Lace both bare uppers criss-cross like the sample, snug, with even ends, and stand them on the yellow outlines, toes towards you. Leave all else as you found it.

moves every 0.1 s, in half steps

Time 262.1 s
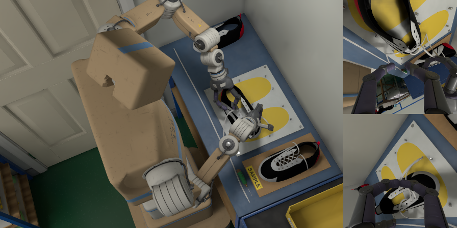C565 R539889420536575555480564426000t500493630i500506631e474851335 L509887430526583450593465490021t500519646i500482646e455804499

hold
hold
R499498497500498500500
R500496500501490498500e514498499
R501494505500478496500
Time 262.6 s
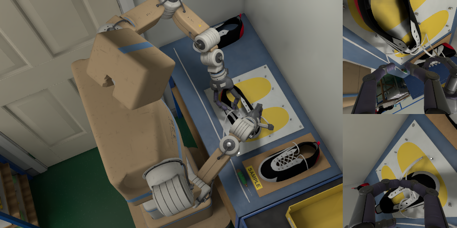C565 R539889420535575556482564426000t500493630i500506631e475851335 L509887430526583450593465490021t500519646i500482646e455804499

R505494508500468493500e525494508
R505494510500460493500e537490513
R506494509501456491500e546486517
R505492510502454492500e550480521
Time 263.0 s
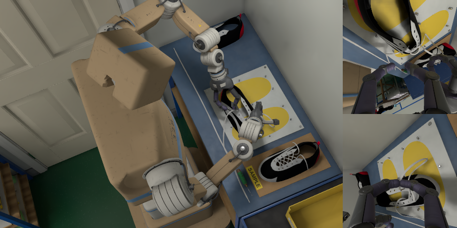C565 R540888423524573564506564424000t500493630i500506631e481850336 L509887430525583450593465490021t500519646i500482646e455804499

R503492511501460494500e555478517
R502492508500466496500
R501494503499478497500
R500496500501488498500
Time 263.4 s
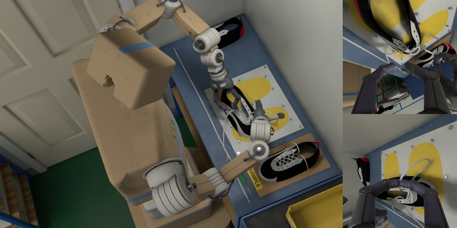C565 R541887425511573568526564428000t500493630i500506631e490846339 L510887430525583450593465490021t500519646i500482646e455804499

R498496499
R498498499500498500500
R498496499
hold
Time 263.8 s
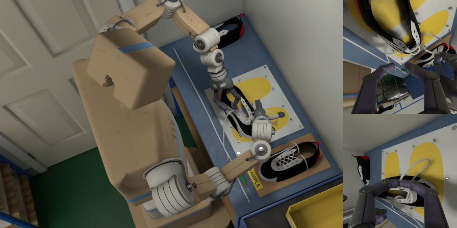C565 R541887425509572568528564428000t500493630i500506631e491846339 L509887430526583450593465490021t500519646i500482646e455804499

hold
hold
R498500499
R500504500
R499508502
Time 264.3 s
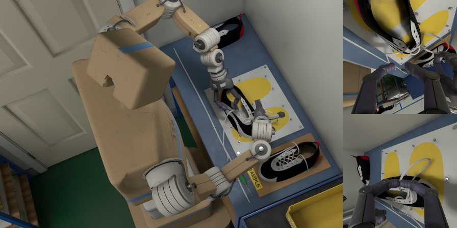C565 R541888426509573568528564428000t500493630i500506631e491846339 L509887430525583450593465490021t500519646i500482646e455804499

R497510501
R496512500
R494514499
hold
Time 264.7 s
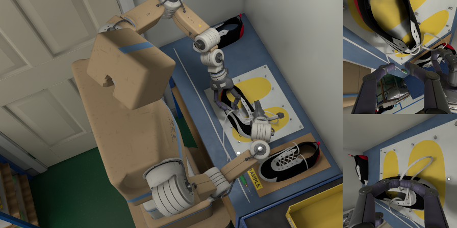C565 R540891426509572568528564428000t500493630i500506631e491846339 L509887430525583450593465490021t500519646i500482646e455804499

hold
hold
R499508497
R498516499
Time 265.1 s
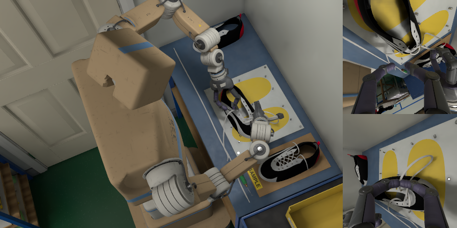C565 R540893426509573568528564428000t500493630i500506631e491846339 L509887430525583450593465490021t500519646i500482646e455804499

R493516500497500501500
R487512502493502500500
R482508503488506500500
R498496499500500500500
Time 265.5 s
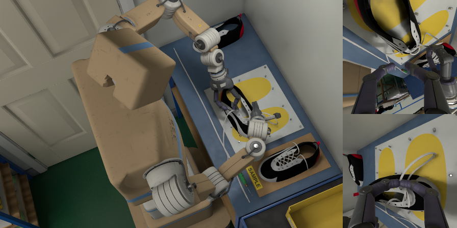C565 R538896427510576564526560425000t500493630i500506631e490846339 L509887430525583450593465490021t500519646i500482646e455804499

R505492496
hold
hold
hold
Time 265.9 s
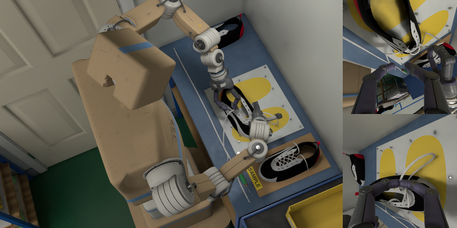C565 R539895427509574566527562427000t500493630i500506631e490846339 L509887430525583450593465490021t500519646i500482646e455804499

hold
hold
Re515496495
Re527494486
Re536492480
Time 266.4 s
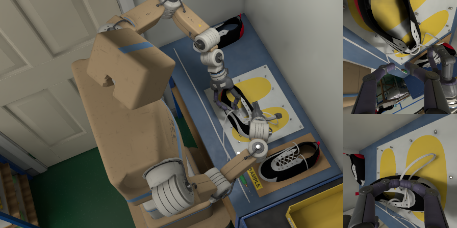C565 R539895427509574566527562427000t500493630i500506631e492846338 L509887430526583450593465490021t500519646i500482646e455804499

Re538490481
hold
hold
hold
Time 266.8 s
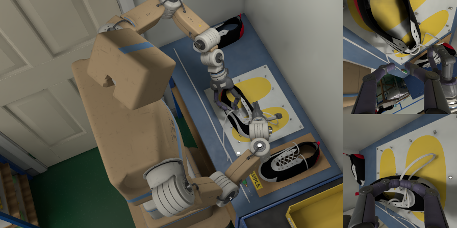C565 R539895427509574566527562427000t500493630i500506631e497845335 L509887430525583450593465490021t500519646i500482646e455804499

R493504500497498498500
R489510503491498495500
R486512503490498494500
R485512502490498494500e489500514
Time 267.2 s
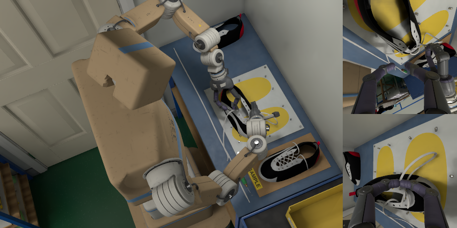C565 R538897427511577563530558424000t500493630i500506631e496845336 L509887430525583450593465490021t500519646i500482646e455804499

R482514503490498494500e485502517
R480514502490498494500e484502514
R486510501493498496500e488500512
R488504500495498497500e491500511
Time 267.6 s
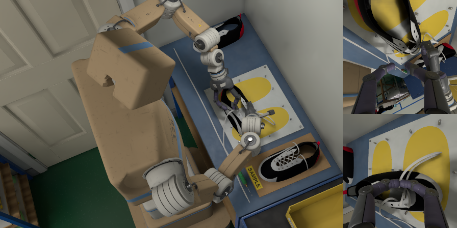C565 R534901428512581558533551421000t500493630i500506631e493845338 L509887430526583450593465490021t500519646i500482646e455804499

hold
hold
hold
hold
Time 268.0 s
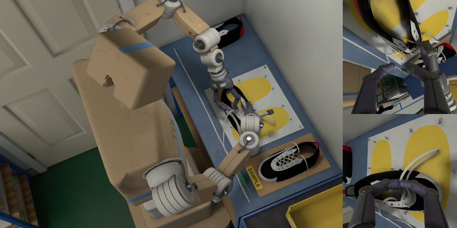C565 R534901428513581557534550420000t500493630i500506631e492846339 L509887430525583450593465490021t500519646i500482646e455804499

L507496493524524487500
L515496488550550472500
L523496481568570462500
L523498481573574458500
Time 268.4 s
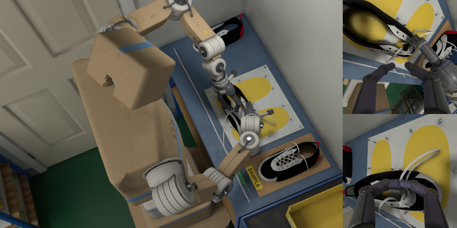C565 R534901428513581557534550420000t500493630i500506631e492846338 L513887428529591470573459445021t500519646i500482646e464799492

L517496487560560467500
L510496492540538477500
L503496495521520489500
hold
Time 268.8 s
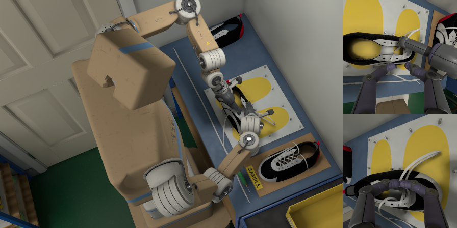C565 R534901428513581557534550420000t500493630i500506631e492846338 L515886427537592485550467420021t500519646i500482646e472796483

L498498499
hold
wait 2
R504498498
R505498499e501496510
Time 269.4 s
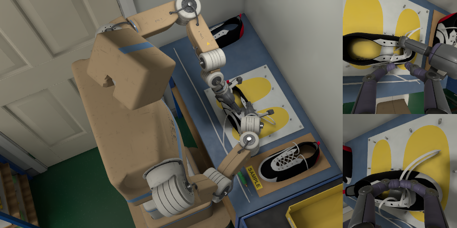C565 R534901428513581557534550420000t500493630i500506631e492845339 L515887427537592485550467420021t500519646i500482646e472795483

R507500500e497496512
R502502501e495496511
R500502500
hold
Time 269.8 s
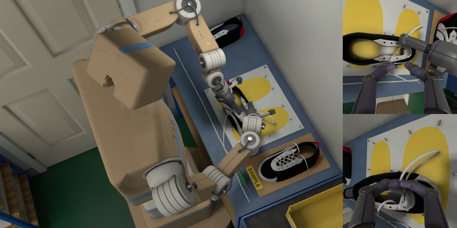C565 R535902428512581557534550421000t500493630i500506631e491845340 L515887427537592485550467420021t500519646i500482646e472795483

hold
hold
hold
hold
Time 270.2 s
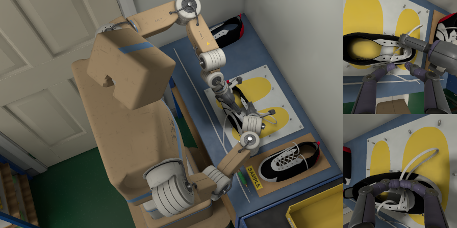C565 R535902428513581557534550420000t500493630i500506631e491845340 L515887427537592485550467420021t500519646i500482646e472795483

hold
L506504520489516503500
L516512543478530505500
L520522555471530506500
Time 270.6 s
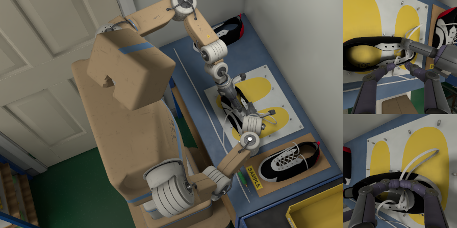C565 R535902428513581557534550421000t500493630i500506631e491845340 L517888431533591475543462418021t500519646i500482646e468796488

L520528552469524505500
L512520533479514504500
L504506512
hold
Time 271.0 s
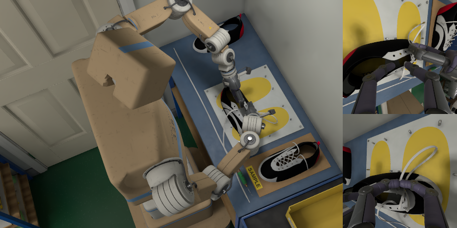C565 R535902428513581557534550420000t500493630i500506631e491845340 L520892438526587459535452420021t500519646i500482646e464799492

hold
L498498499
hold
hold
hold
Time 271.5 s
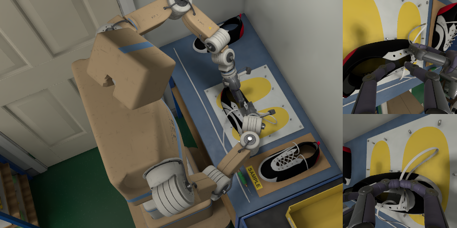C565 R535902428513581557534550420000t500493630i500506631e491845340 L520893438526587459535452420021t500519646i500482646e464799493

hold
hold
L499510497497500501500
L500524496496502500500
L500534496494504499500
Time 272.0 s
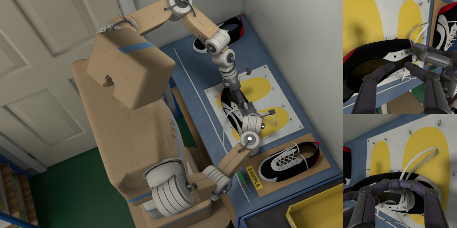C565 R535902428513581557534550420000t500493630i500506631e491845340 L520895438526587457535450421021t500519646i500482646e464801492

L503534495492506498500
L504532490491508495500
L506522487489508491500
L507514485486508484500
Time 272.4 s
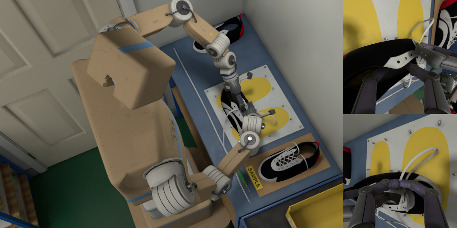C565 R535902428513581557534550420000t500493630i500506631e491845340 L521901436526584452530445422021t500519646i500482646e463807489

L508508484482510480500
L508506484482510480500
L509504482486508484500
L509502482492506490500
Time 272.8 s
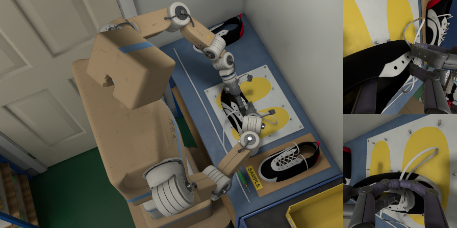C565 R535902428513581557534550420000t500493630i500506631e491845340 L523904433532573439517432428021t500519646i500482646e461813488

L509502482
L506504483
L504504486501500498500
L502500492502500492500
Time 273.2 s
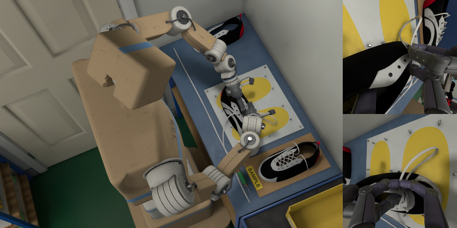C565 R535902428513581557534550420000t500493630i500506631e491845340 L525905430532571437514431429021t500519646i500482646e462815486

L501498494505500489500
L499498497504498490500
L498498499502498492500
hold
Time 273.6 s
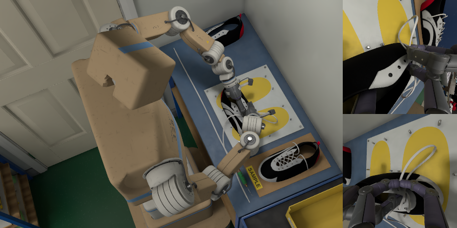C565 R535902428513581557534550420000t500493630i500506631e491845340 L526905429538570439510432428021t500519646i500482646e460816487

hold
hold
Lt500495500i500504500
hold
Lt500495500i500504500
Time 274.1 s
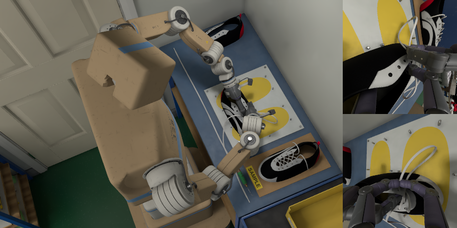C565 R535902428513581557534550420000t500493630i500506631e491845340 L526905429538570439509432428017t500517646i500483646e460816487

Lt500495500i500504500
Lt500495500i500504500
Lt500495500i500504500
Lt500495500i500504500
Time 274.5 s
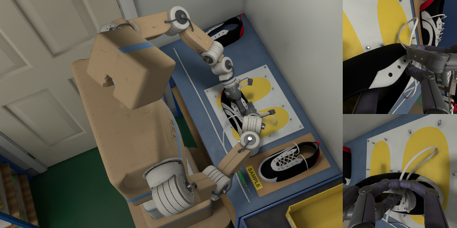C565 R535902428513581557534550420000t500493630i500506631e491845340 L526905429538570439509432428005t500510646i500488646e460816487

Lt500495500i500504500
Lt500495500i500505500
Lt500494500i500505500
Lt500494499i500506499
Lt500497499i500507499
Lt500495498i500506498
Lt500491496i500512495
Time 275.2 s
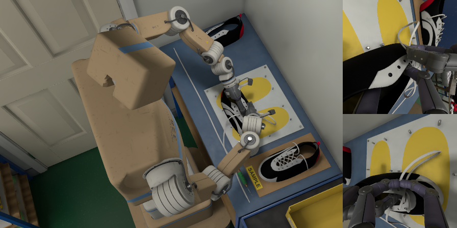C565 R535902428513581557534550420000t500493630i500506631e491845340 L526905429538570439509432428000t500506648i500491648e460816487

Lt500486494i500517492
Lt500486493i500518491
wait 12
L497498498
hold
hold
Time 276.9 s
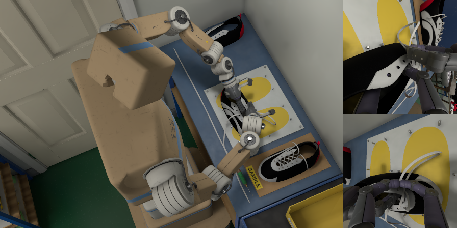C565 R535902428513581557534550420000t500493630i500506631e491845340 L525905429538570439509432428000t500503647i500492648e460816487

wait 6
Rt500504497i500492495
Rt500499498i500499497
Rt500493499i500507499
Rt500491500i500510500
Rt500491501i500510501
